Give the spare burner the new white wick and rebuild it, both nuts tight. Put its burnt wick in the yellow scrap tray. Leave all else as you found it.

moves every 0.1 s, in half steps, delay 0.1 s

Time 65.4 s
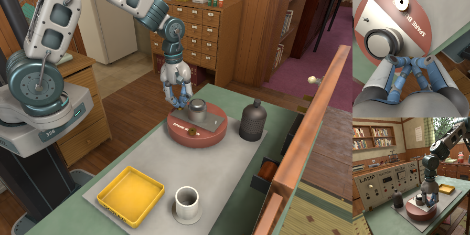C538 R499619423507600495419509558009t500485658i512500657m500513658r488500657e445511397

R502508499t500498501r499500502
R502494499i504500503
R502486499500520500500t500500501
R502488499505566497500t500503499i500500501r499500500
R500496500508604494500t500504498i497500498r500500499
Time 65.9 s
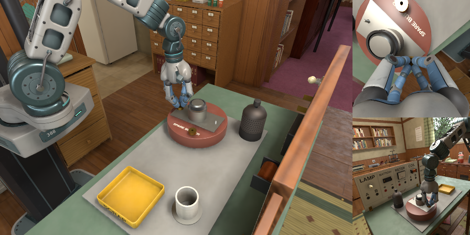C538 R499618423507600495423509563011t500483659i516500660m500513658r487500658e444511396

R500500500508616494500
R500500500508618494500
R499500498509618496500
R499500498511620495500
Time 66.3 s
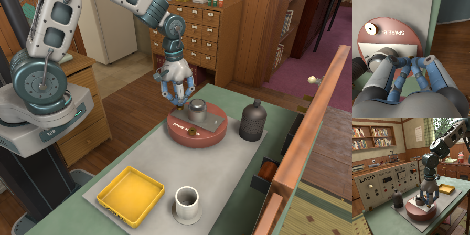C538 R499617423507600494492506600007t500487658i513500658m500513658r487500658e444510397

R500500500510620493500
R501500502508618494500
R500500500508618494500
R500500500508618494500
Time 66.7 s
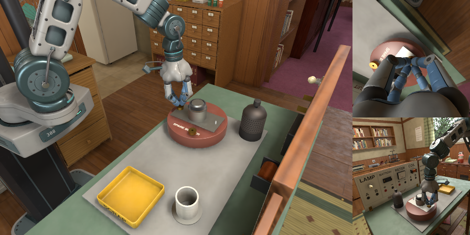C538 R499617423507600495572498569007t500487658i513500658m500513658r487500658e445509398

R499500498510618493500
R500500500511618495500e501500497
R500500500511618495500
R499500498508618494500
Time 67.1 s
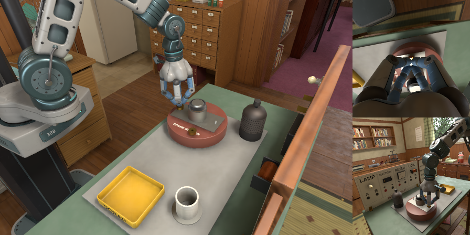C538 R499617423507600495599492488007t500487658i513500658m500513658r487500658e445508399

R500500500508618494500
R501500502508620494500
R500500500510620493500
R500500500510618493500
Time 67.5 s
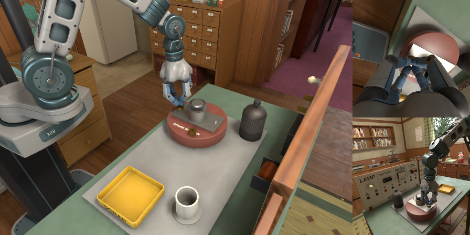C538 R499617423507600494553492416007t500487658i513500658m500513658r487500658e445507400

R500500500508618494500
R500500500508618494500
R500500500508618494500
R497506499508596494500e503502501
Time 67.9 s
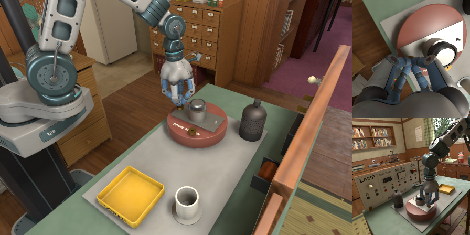C538 R500617423507600494468497405007t500487658i513500658m500513658r487500658e445506402

R500518500505550497500
R499522498500492500500
R500514500495434503500
R499512498490396507500
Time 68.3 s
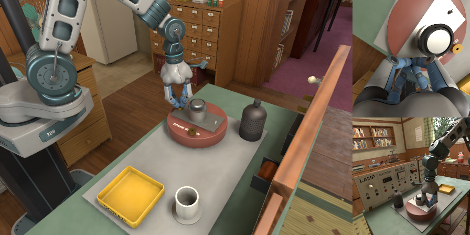C538 R500619423508600495435501424007t500488657i513500658m500514658r487500657e446507402

R499512498488380508500
R499512498490378507500t500498501
R498512496490378507500t500497502m500497498r501500500
R498512496488378508500m500496498
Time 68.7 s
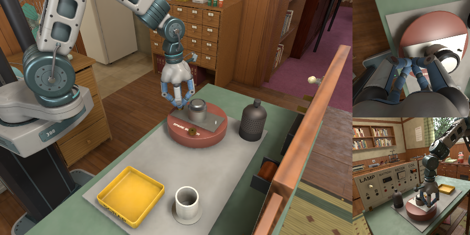C538 R500619423508600495510494401007t500489656i513500658m500515659r486500658e446508401

R499512498488380508500
R498512496490380507500t500496503m500495498
R498512496490378507500
R499512498488378508500
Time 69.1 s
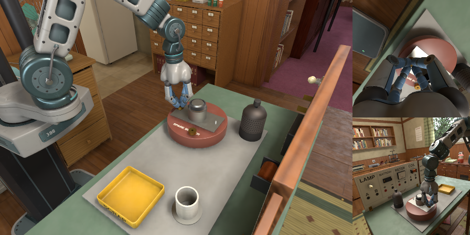C538 R499619423508600495583491445007t500488657i512500657m500514658r486500658e446508400

R499512498488378508500m500496498r502500499
R499512498490378507500m500496498
R499512498490380507500t500497501r503500499
R501512497490380507500m500496498
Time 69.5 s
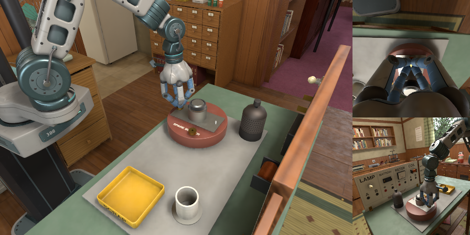C538 R499619423507600495595494530007t500488658i512500657m500513658r486500658e446509399

R501512497490378507500r503500498
R499512498489378505500t500497501i502500502r504500498
R499512498489378505500
R502512499490378507500m500495498
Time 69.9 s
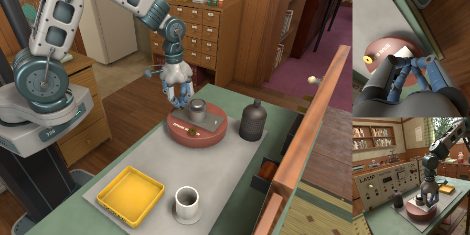C538 R499619423507600495537502593007t500487658i512500657m500513657r486500658e445510398

R502512499490380507500i503500502
R500512500490380507500r505500498e500510496
R500512500492378506500e501512493
R499512498494400505500i503500502
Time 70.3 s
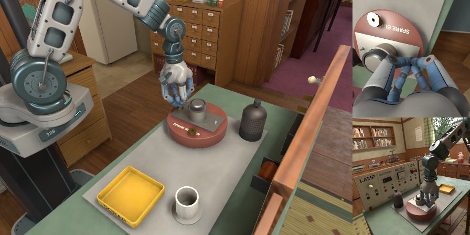C538 R499619423507600495453508588007t500487658i512500657m500513657r486500658e445511397

R500512500496446502500
Rt500501500m500496498
Rt500502499r504500498
Rt500502499
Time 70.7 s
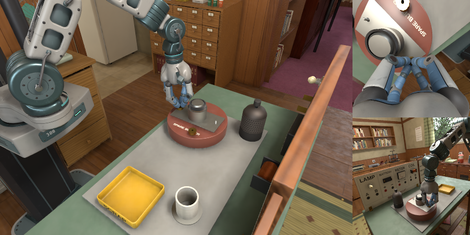C538 R499619423507600495419509558008t500485658i513500658m500512657r488500657e445511396

R499506498
R499494498r503500499
R499486498500518500500t500502499
R500488500504558498500i500500499m500499500r501500500
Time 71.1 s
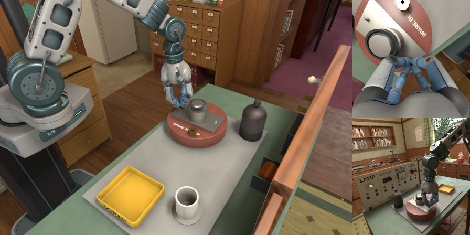C538 R499619423507600495419509558006t500486658i514500659m500512657r488500657e445511396

R500496500506590495500t500501500i499500499m500501501r499500501
R500500500508604494500i498500499r499500500
R500498500507586496500t500490500i509500499m500511500r489500500
R502496499506544504500t500483500i516500500m500517500r483500500
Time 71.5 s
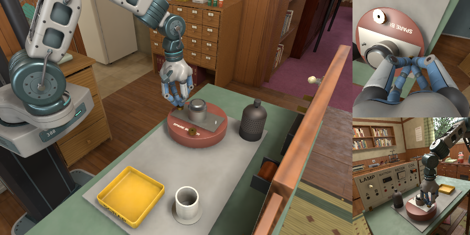C538 R499617423507600495464508593007t500487658i514500658m500513658r487500658e444510397

R504496498507512510500
R504496498507502510500i509500500
R503496496506500508500t500498500
hold
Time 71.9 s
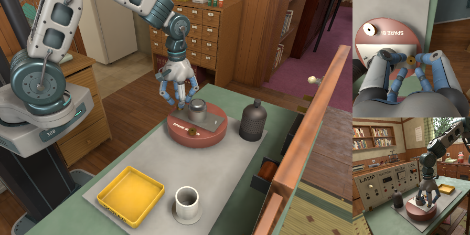C538 R500616423502600498483502599039t500471658i528500658m500528658r472500658e446510395

hold
hold
hold
hold
R500514500
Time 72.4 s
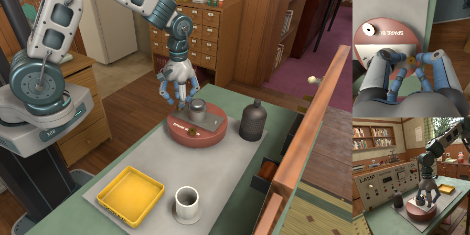C538 R500616422500600500482500598040t500470658i530500658m500530658r471500658e447511394

R500526500t500501500i499500500m500499500r501500500
R499530498t500504499i494500498m500493498r506500498
R499526498t500503500i496500500m500497500r503500500
R500516500t500504499i494500498m500494498r506500498
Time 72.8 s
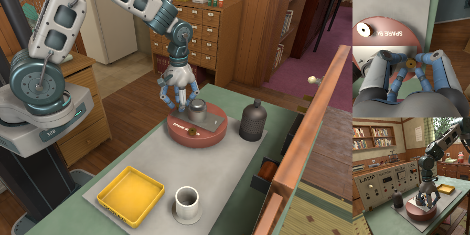C538 R500621422500600500482500598035t500473657i527500657m500526657r473500657e449512395

Rt500499500i501500500m500501500r499500500
R500500500t500500501i501500500m500501500r499500500
Rt500504500i498500501m500497501r502500501
Rt500505500m500497501
Rt500506500i496500501m500496501r504500501
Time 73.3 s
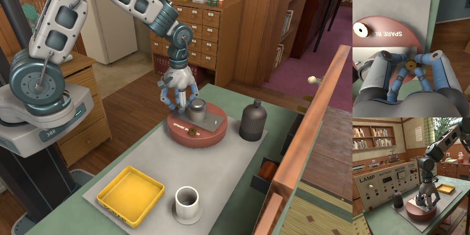C538 R500622422500600500482500598031t500475658i525500657m500525657r475500657e449513396

Rt500505500i496500500m500495500r504500500
Rt500501500i495500500m500494500r505500500
Ri495500500m500499500r501500500
Rt500504498i497500498m500495497r504500498
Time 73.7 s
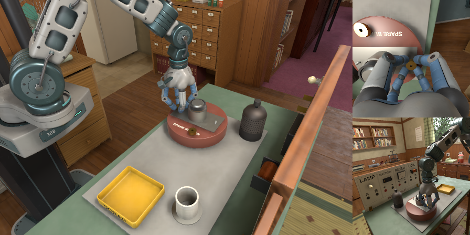C538 R500622422500600500482500598023t500479658i521500658m500521659r478500658e449513396

Rt500509496i491500495m500489494r511500495
Rt500510496i489500494m500486493r513500494
hold
R500498500
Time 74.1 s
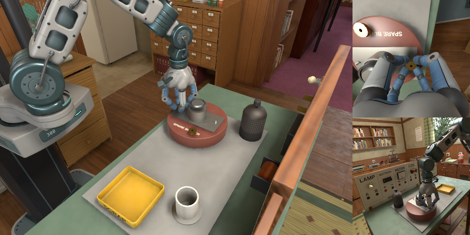C538 R500622422500600500482500598021t500480657i520500657m500521658r479500658e449513396

R500494500
R500488500
R500484500
R500486500
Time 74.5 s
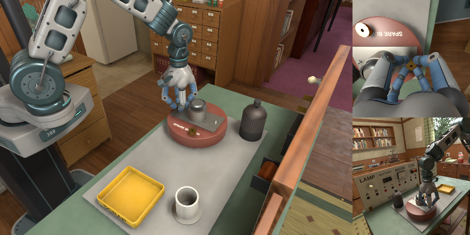C538 R500621422500600500482500598021t500481657i520500657m500521658r479500658e449512396

R500492500
hold
hold
R500484500
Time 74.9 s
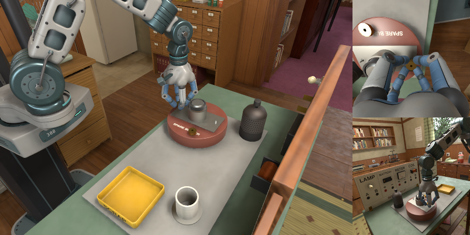C538 R500619422500600500482500598021t500481657i520500657m500521658r479500658e448512395

R500466500500502500500
R500446496500510500500
R499436489500524500500
R496452475500552500500i489500494m500486493r513500493
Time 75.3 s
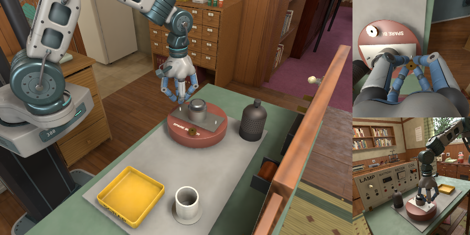C538 R500611422500600500488500599021t500481657i520500657m500521658r479500658e445509394

R495480462500578500500t500510496i487500494m500484493r515500493
R494504456501594502500t500511495i485500493m500483492r516500492
R496514455501600502500i485500492m500482491r517500491
R495516453500602500500
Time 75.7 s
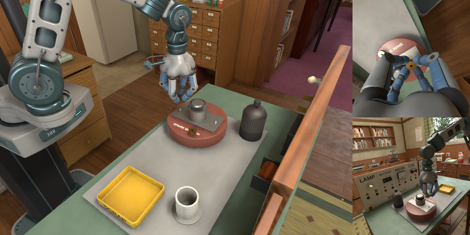C538 R499607414500600500545500589021t500481657i519500657m500520658r480500657e442506389

R495516453500602500500
R493516454500600500500
R494518456500596500500
R496530466500578500500
